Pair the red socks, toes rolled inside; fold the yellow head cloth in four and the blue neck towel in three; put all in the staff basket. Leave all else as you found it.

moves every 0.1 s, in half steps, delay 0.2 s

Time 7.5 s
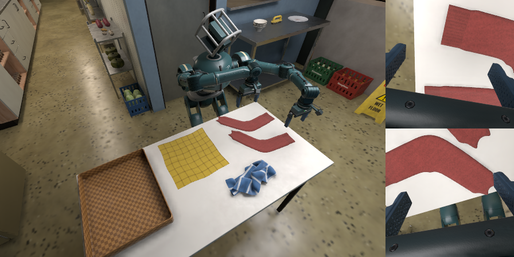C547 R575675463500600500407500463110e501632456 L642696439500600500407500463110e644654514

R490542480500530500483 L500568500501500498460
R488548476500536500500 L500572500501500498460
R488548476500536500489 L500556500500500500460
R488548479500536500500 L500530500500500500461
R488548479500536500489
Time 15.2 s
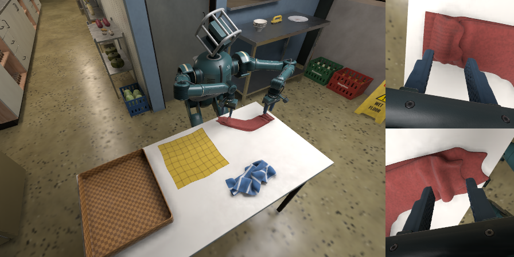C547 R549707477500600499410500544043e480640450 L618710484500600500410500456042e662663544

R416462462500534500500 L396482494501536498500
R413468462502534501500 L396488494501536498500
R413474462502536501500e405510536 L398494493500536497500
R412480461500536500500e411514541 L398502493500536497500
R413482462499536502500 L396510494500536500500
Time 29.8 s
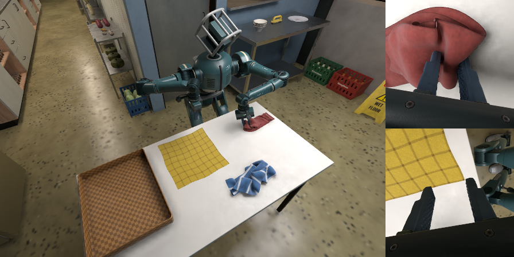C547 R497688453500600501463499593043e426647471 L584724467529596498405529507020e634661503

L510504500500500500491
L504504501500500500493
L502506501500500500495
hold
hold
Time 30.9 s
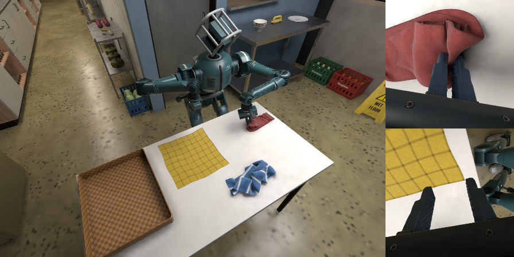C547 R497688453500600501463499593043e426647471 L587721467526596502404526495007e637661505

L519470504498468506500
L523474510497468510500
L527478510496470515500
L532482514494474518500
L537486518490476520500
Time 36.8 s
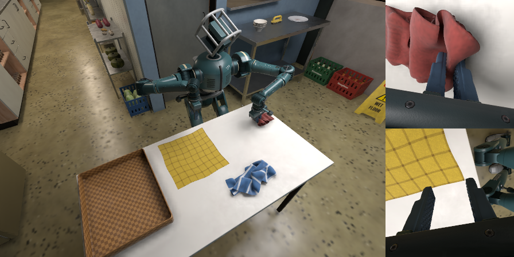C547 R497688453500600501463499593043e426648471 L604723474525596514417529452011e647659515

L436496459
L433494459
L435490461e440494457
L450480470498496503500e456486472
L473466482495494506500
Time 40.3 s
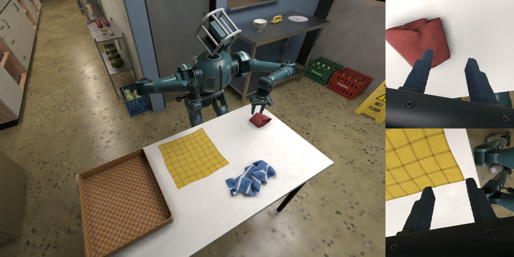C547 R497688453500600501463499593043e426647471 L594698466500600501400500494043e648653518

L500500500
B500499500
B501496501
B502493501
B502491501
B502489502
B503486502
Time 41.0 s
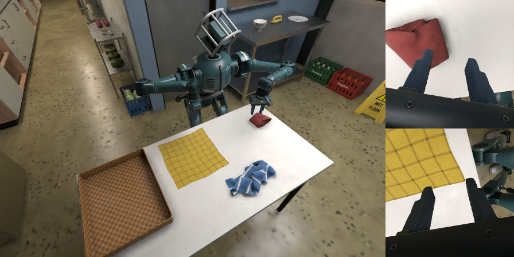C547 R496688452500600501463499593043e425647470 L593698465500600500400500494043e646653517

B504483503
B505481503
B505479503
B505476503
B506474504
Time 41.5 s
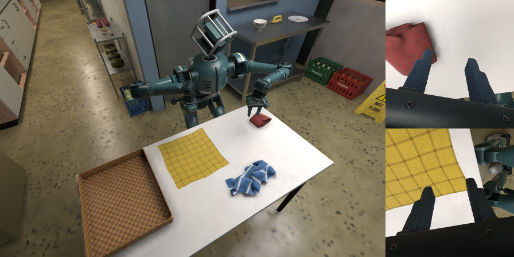C547 R490688447500600501462499593043e419647464 L587698461500600500400500493043e640653513

B506473505
B507471505
B507469505
B508468505
B508466505
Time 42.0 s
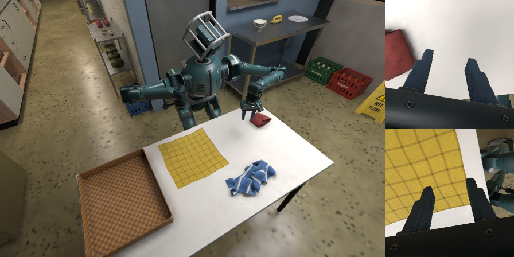C547 R480688438499600501461499592043e408647454 L576698453500600500400500491043e628653507

B508465505
B508464506
B509463506
B509462506
B509462506
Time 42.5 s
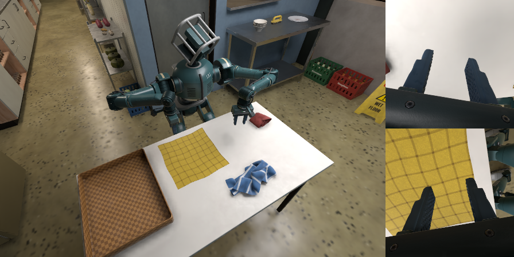C547 R466688425500600501459499591043e394647441 L562698443500600500401500489043e613653497

B509461506
B509461506
B509461506
B509461506
B509462506
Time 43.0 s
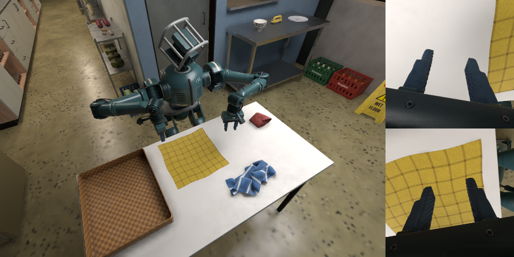C547 R451688411499600501457499590043e378647425 L546698431500600500401500487043e596653487

B509462506
B508463506
B508464506
B508465505
B508466505
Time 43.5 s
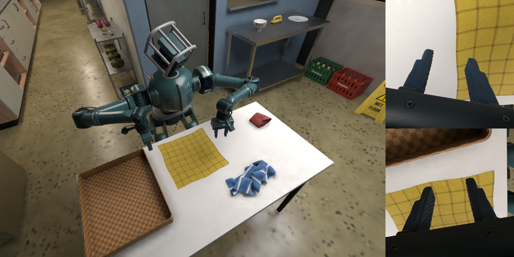C547 R436688397499600501455499589043e363647409 L531698419500600500401500484043e580653476

B508467505
B507468505
B507470505
B507472504
B506474504
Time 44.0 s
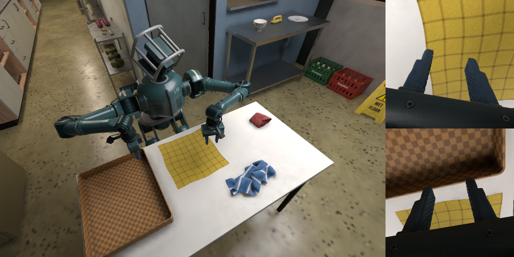C547 R423688384499600501453499588043e351647395 L518698408500600500402500482043e565653466

B505476504
B505479504
B505481503
B504483502
B503485502
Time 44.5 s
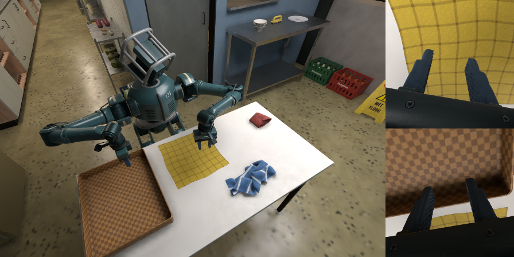C547 R414688374500600501451499587043e341647384 L508698400500600500402500481043e555653458

B503488502
B502490502
B501493501
B501496501
hold
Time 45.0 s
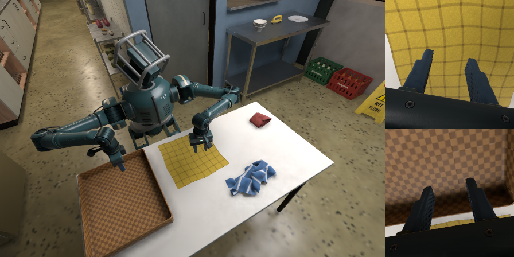C547 R409688369499600501451499587043e336647378 L503698395500600500402500480043e549653454

hold
hold
hold
hold
R530514513 L508506513500516500500
R561528529500502500500 L514512528500532500500
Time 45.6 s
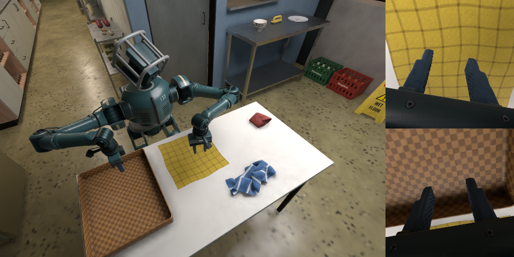C547 R409688368499600501451499587043e336647377 L502698395500600500402500480043e548653454

R578536536 L520516533500538500500
R584540538498502499500 L519516532500538500500
R588542539e589476465 L516516532500536500500
R590542540500502500497e597478468 L517514533500536500500
R588542539500502500497e603486473 L519514532500538500500
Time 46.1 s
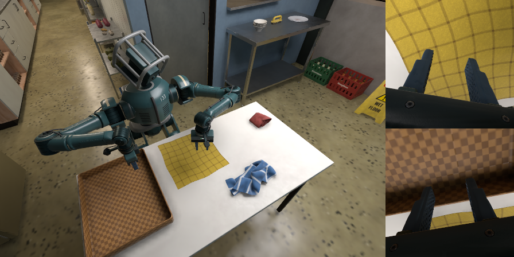C547 R424696376499600500452499588043e350643369 L506701401500600500400500507043e552656460

R588542539498502499500e604494478 L519516532500538500497
R587540538500502497500e602500487 L517516533500536500500
R582538537500502497500 L517514533500536500500
R567530531 L519514532500536500500
R549522522 L519516532500536500500
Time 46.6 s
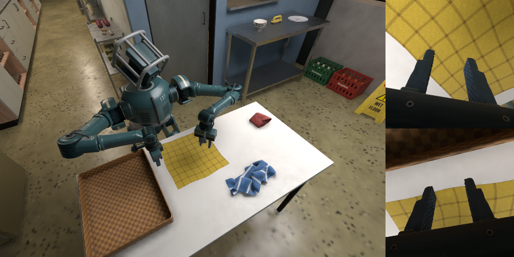C547 R449707387499600500453499588040e379640363 L511705411500600500409500541040e556659470

R527512510 L516516532500538500500
R509504502500502500500 L516514532500538500500
L517514533501536498500
R500500500 L519514532501536498500
L519514532500536500500
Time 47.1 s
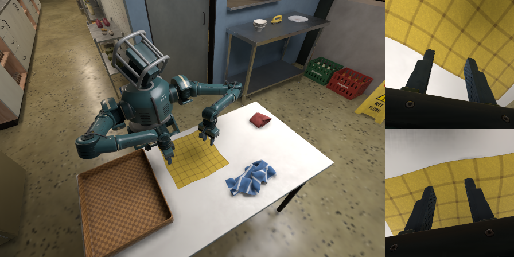C547 R460712392500600500454500589040e392642363 L516709420500600500430500571040e559663481

L516514529500534500500e503500540
L510510517500520500500
L504502505500506500500
hold
hold
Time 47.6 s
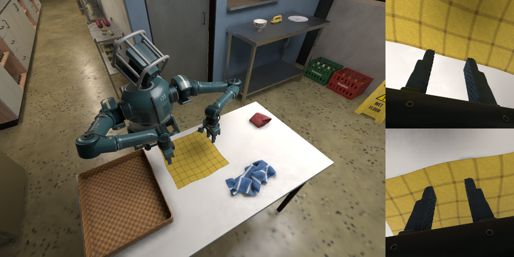C547 R460712393500600500454500589040e393641363 L520713427500600500454500589040e560664491

R494526511 L501528498
R493554520498498499500 L501556498
R495558514 L501560498
R499548504 L501546498501500498500
R500528500 L500526500
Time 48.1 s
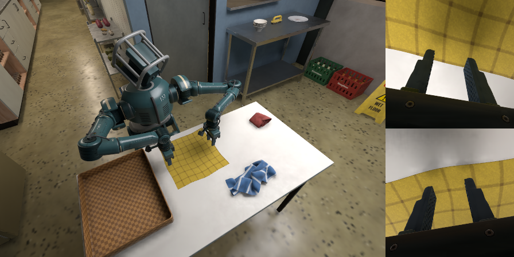C547 R459720395500600500453500589040e394644362 L520721427500600500454500589040e560666491

hold
L500500500
hold
R500500500
R500502500 L500502500
R500506500 L500504500
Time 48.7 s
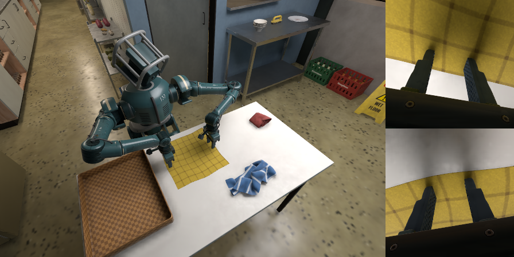C547 R459725395500600500454500589040e395647362 L520726427500600500454500589040e560669490

R500508500 L500506500
R500508500500500500490 L500508500500500500490
R498508499500500500490 L500508500500500500490
R497508498500500500490 L498508499502500501490
R497508498500500500490 L498506499502500501490
R497506498500500500490 L497506500500500500490
R497506498500500500490 L497506500500500500490
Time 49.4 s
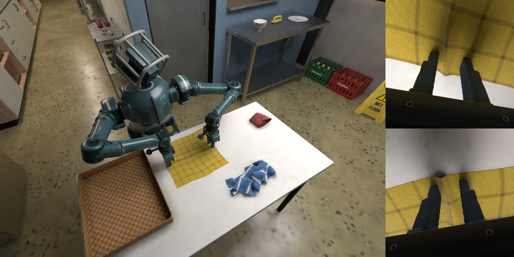C547 R459725395501600500454501589022e395648361 L520726427500600500454500589026e560669490

R497506498500500500492 L497506500502500501490
R496506499502500501495 L498506499502500501494
L498506499500500500495
hold
hold
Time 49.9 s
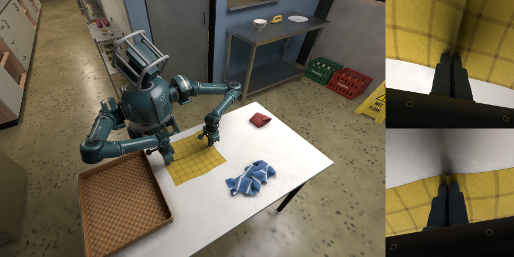C547 R458725395501600500454500589003e394648361 L519726426500600500454500589002e560669490

R497474500 L497474500
R496440499499500502500 L496440499500500503500
R497418498 L494416498
R495410496 L494410498
R495408496502500501500 L492408497502500501500
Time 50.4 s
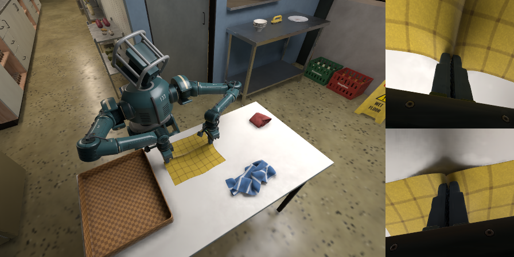C547 R457716395500600500454501589002e392645362 L519717426500600500454500589002e560667489

R494408498 L492406497
R492408497e481458518 L492408497e494460481
R494412495e483460520 L494412495e496458482
R497430490 L494430491502500501500e493464480
R500458483503500502500 L499456482503502502500e493470480
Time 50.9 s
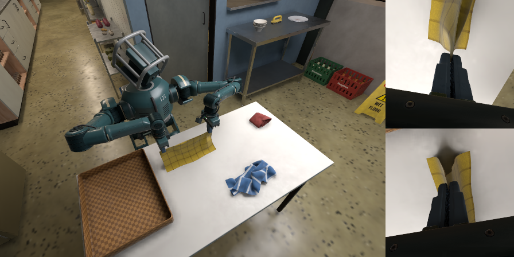C547 R456691394500600500454500589002e386633365 L517691425500600500454499589002e559657485

R510508467506500505500 L513508467505500504500e494490478
R522552454509500504500 L522552454508500503500e498512473
R528570446511500506500 L528570446511500506500e498524466
R527568445511500506500 L528568446512500507500e494522458
R527566445511500506500 L528566446512500507500
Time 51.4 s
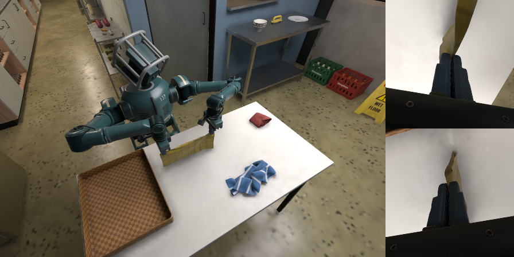C547 R459690385497600506454494588002e386634365 L520691417497600506454493589002e557653479

R527566445512500507500 L529566444514500505500
R527566445512500507500 L529568444512500504500
R527564445511500506500 L528566446511500506500
R527564445511500506500 L528564446511500506500
R525562446511500506500 L527564448511500506500
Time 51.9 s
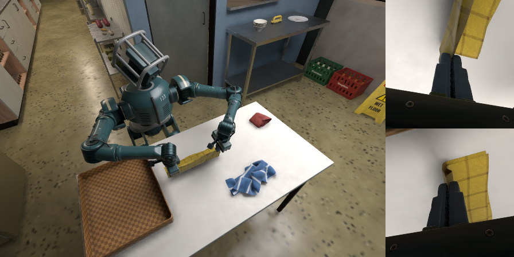C547 R466709370490598518455480587002e396647362 L528709402490598519455479587002e555660465

R521552456508500503500 L523554457508500503500
R515538466506500502500 L517540468506500502500
R509520482 L510522483
hold
hold
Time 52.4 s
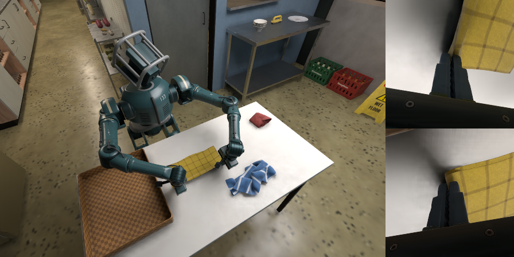C547 R472722358486595527456470584002e408659363 L534723390486595527456469584002e548667451

hold
R500500497500500500524 L501500498500500500524
R501500496 L502500497
R502500497 L501500496
R503494500 L501494496
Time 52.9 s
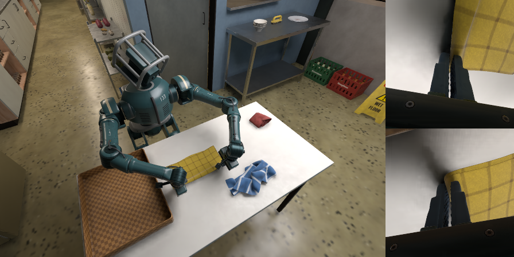C547 R473723358486595526456470585010e408660363 L534723390486595527456469585009e547668450

R503462500 L501464498
R503432500499504502500e502484501 L497434500498498499500e502464504
R505434504495516504500e498460506 L490436507496486495500
R510458507492528504500e501452508 L482456511496476489500
R513474510489534504500e501470506 L478472513494470488500
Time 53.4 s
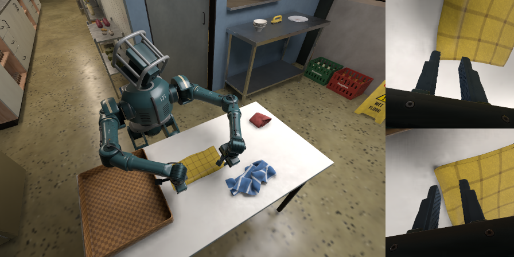C547 R473713357486596526458471586026e409657363 L534714389486596526454471584026e547664450

R513486510488536506503 L476484515494466488503
R513490510489536504500 L475490516494466488500
R514492511489536504500 L474492515491466488503
R516494509489536504500 L474492515493466490500
R516494509490536503500 L474494515493466490500
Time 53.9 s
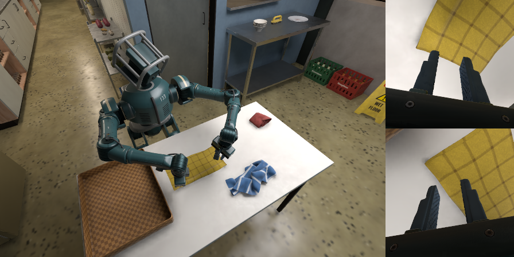C547 R477707360489597520490479597029e409649365 L527708393491598516428483567030e551659456

R516496512490536503500 L474496515492466491500
R518498513490536503504 L472496514490466493500
R520498513490538503500 L471498516490466493500
R520500513492538501505 L469500514490466493503
R522502514492536501500 L466500515490466493500e503488510
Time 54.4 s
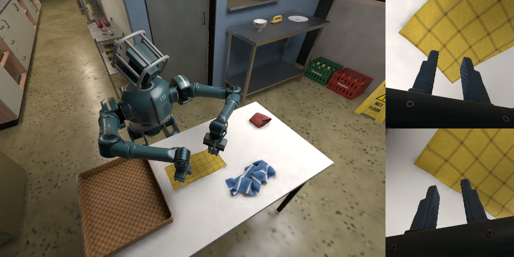C547 R481706363492599514525489596033e411646367 L520706398497600506409495541030e553658462

R525502516492536501500 L465500513489466494500
R530504517490538500500 L462502514490464497500
R531508519491536498500 L458504513490464497500
R533508520493536500500 L456506512488466496500
R534510521493538500503 L454508511488466496503
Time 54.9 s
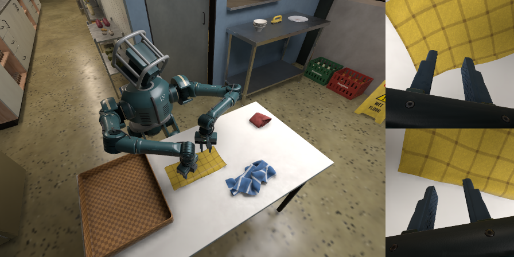C547 R488707368495600508558496581035e416643370 L510707402502600495400503509033e554656464

R538512523492538497500 L453508509488466499500
R538514523492536497500 L450510510487466500500
R538514523492536497500 L449512511487466500500
R536514522494532498500 L449514511487466500500e481490468
R522510511497520498500e521498516 L450514510487468500500
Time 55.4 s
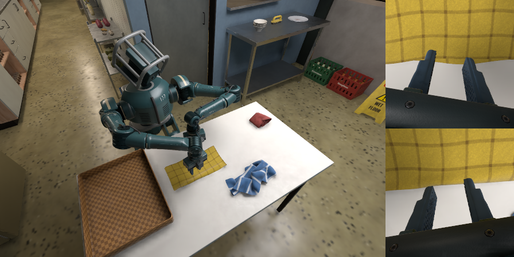C547 R498710374499600502583500556038e424643374 L496709405508599485403504476036e552655460

L455512506489472502503
R500498500500500500500 L474508505493484502500
hold
L500500500
L498500499500500500500
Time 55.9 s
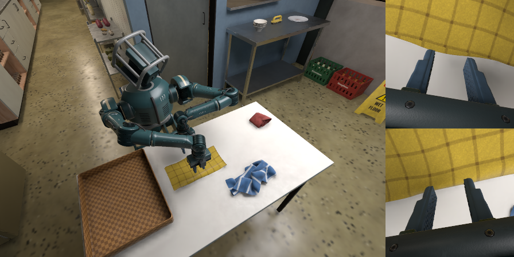C547 R502712377500600500589500545038e428643378 L486712407512597478411500454039e547654452

hold
hold
hold
R503530500 L510528497500502500500
R507556500500498500500 L518556496501504498500
R509560502 L516560492
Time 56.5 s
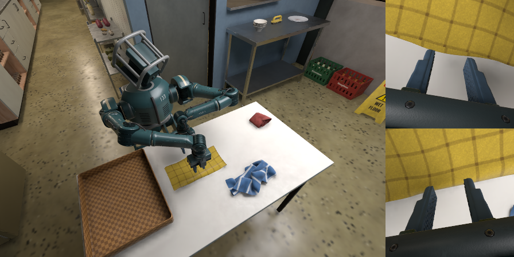C547 R502712377500600500589500545038e428643378 L486712407512597478411500454039e547654451

R506546502 L509546492
R502528501 L504526495
hold
L500500500
hold
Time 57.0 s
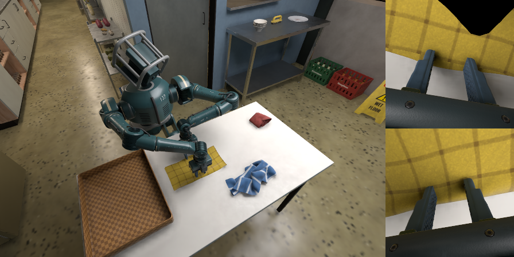C547 R504725377500600500589500546038e431650378 L489725405511597478410501456039e548661452

L500500500
hold
R500502500 L500502500
R500506500 L500506500
R500508500 L500508500
R502508501500500500490 L500508500500500500490
R503510500500500500490 L502508501500500500490
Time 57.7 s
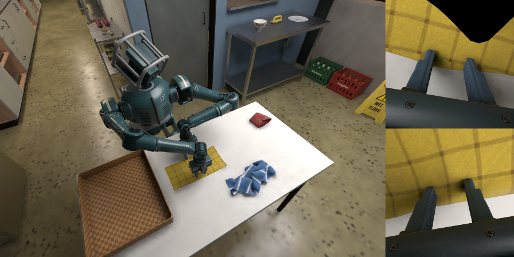C547 R504725377500600500589500546038e431650378 L489725405512597478410501456039e548661452

R502508501500500500490 L503508502502500501490
R500508500500500500490 L503508502503500500500
R502508501500500500490 L503508502
R502508501502500501491 L503506502
R503508502502500501491 L505506504501500498490
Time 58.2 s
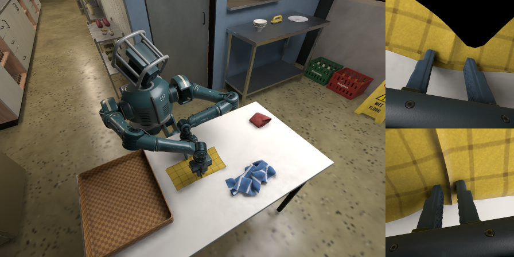C547 R504725377501600500589500546017e431650378 L489725405511597478410500456039e549662452

R502508501500498500495 L503508502501500498490
L502508501502500501490
L502508501502500501490
L502508501503500500492
L500508503501500498495
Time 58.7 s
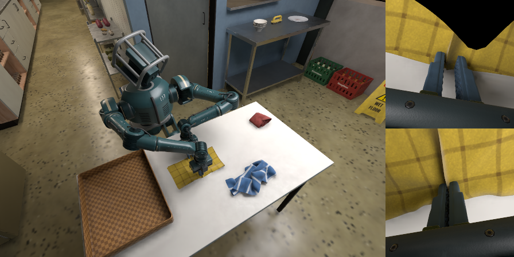C547 R505725378501600500588499547002e432651378 L489725405511597477410500456011e549662453

hold
hold
R500506500 L502506501
R500498500 L502498501
R500474500500500503500 L502476501504500501490
